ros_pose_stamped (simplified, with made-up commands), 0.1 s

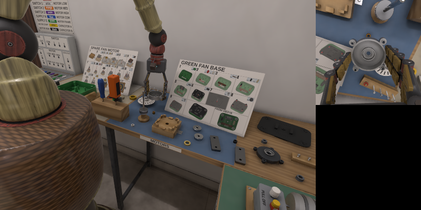R 517 -218 115, 1 1 -100, -18 98 1, 78. Base. Camera -242 -489 484, 83 28 -48, 33 -94 3
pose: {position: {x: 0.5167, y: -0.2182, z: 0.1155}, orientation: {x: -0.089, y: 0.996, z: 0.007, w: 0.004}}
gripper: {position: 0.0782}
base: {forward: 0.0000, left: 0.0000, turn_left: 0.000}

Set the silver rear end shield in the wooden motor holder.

pose: {position: {x: 0.4845, y: -0.2681, z: 0.1117}, orientation: {x: -0.037, y: 0.999, z: 0.003, w: -0.001}}
gripper: {position: 0.0688}
